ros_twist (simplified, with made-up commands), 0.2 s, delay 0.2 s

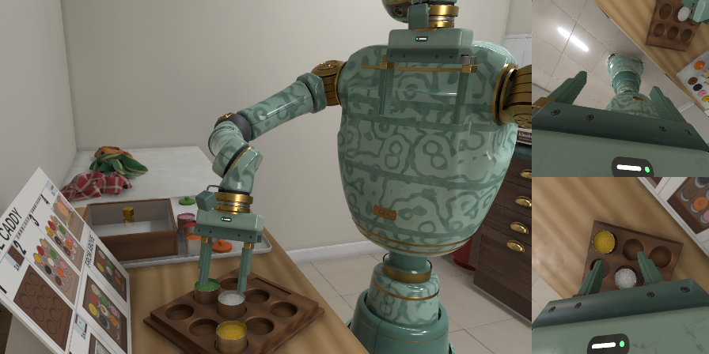R 588 -54 926, 34 20 -92, 52 -85 1, 58. L 357 152 1222, -1 -1 -100, 0 -100 1, 110. Base. Camera 988 446 1296, -68 -68 -27, -71 70 2

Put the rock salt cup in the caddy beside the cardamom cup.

right_twist: {linear: {x: -0.097, y: -0.199, z: 0.000}, angular: {x: -0.04, y: 0.17, z: -0.67}}
right_gripper: {position: 0.058}
left_twist: {linear: {x: 0.000, y: 0.000, z: 0.000}, angular: {x: 0.00, y: 0.00, z: 0.00}}
left_gripper: {position: 0.110}
cmd_vel: {linear: {x: 0.000, y: 0.000}, angular: {z: 0.00}}
